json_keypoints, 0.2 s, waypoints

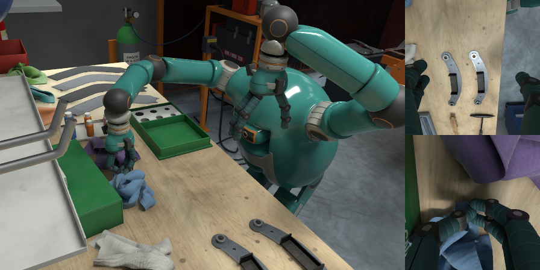R 628 -77 20, 0 1 -100, -98 -18 0, 0, tips 0 -3 142, 12 5 144, -12 4 144. L 423 252 278, 0 0 -100, -97 23 0, 122, tips 0 70 147, 12 -69 148, -12 -69 148. Base. Camera 978 697 654, -56 -66 -51, -79 61 7
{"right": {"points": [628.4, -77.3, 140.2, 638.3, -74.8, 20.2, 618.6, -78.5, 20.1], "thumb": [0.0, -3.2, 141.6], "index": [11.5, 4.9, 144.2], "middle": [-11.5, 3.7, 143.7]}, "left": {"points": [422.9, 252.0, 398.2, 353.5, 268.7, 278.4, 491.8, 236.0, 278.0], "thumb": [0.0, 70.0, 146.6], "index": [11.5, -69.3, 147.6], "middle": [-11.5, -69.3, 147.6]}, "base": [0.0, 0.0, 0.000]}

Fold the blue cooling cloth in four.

{"right": {"points": [627.4, -77.5, 147.2, 637.3, -75.1, 27.2, 617.7, -78.7, 27.1], "thumb": [0.0, 20.3, 125.1], "index": [11.5, -16.1, 132.2], "middle": [-11.5, -14.4, 133.3]}, "left": {"points": [424.2, 251.4, 395.2, 354.6, 257.5, 275.4, 493.2, 245.8, 275.1], "thumb": [0.0, 65.9, 147.6], "index": [11.5, -67.3, 148.6], "middle": [-11.5, -67.3, 148.6]}}
